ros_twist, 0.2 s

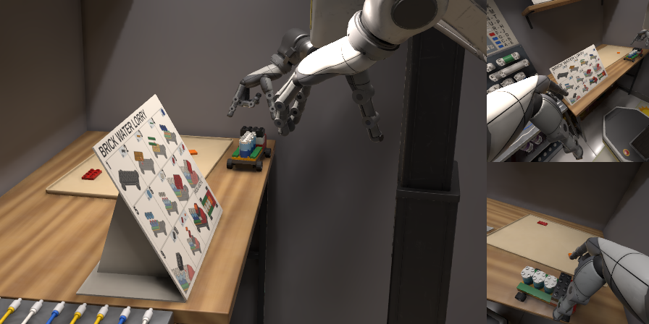R 368 -394 132, -2 36 -93, 100 5 -1, 73, tips 9 -10 133, 17 113 134, 6 47 85, -11 44 71. L 30 500 345, -7 -33 -94, -98 19 0, 104, tips 9 10 133, 25 -112 135, 6 -113 135, -11 -113 131. Base. Camera -87 1430 578, 24 -92 -30, -97 -26 2

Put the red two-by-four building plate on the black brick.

right_twist: {linear: {x: 0.003, y: 0.000, z: 0.002}, angular: {x: 0.00, y: 0.00, z: 0.00}}
right_gripper: {position: 0.073}
right_thumb: {thumb_x: 0.001, thumb_y: 0.006, thumb_z: 0.001}
right_index: {index_x: 0.000, index_y: 0.000, index_z: 0.000}
right_middle: {middle_x: 0.000, middle_y: 0.003, middle_z: -0.018}
right_ring: {ring_x: 0.000, ring_y: 0.000, ring_z: 0.000}
left_twist: {linear: {x: 0.000, y: 0.000, z: 0.000}, angular: {x: 0.00, y: 0.00, z: 0.00}}
left_gripper: {position: 0.104}
left_thumb: {thumb_x: 0.000, thumb_y: 0.000, thumb_z: 0.000}
left_index: {index_x: 0.000, index_y: 0.000, index_z: 0.000}
left_middle: {middle_x: 0.000, middle_y: 0.000, middle_z: 0.000}
left_ring: {ring_x: 0.000, ring_y: 0.000, ring_z: 0.000}
cmd_vel: {linear: {x: 0.000, y: 0.000}, angular: {z: 0.00}}
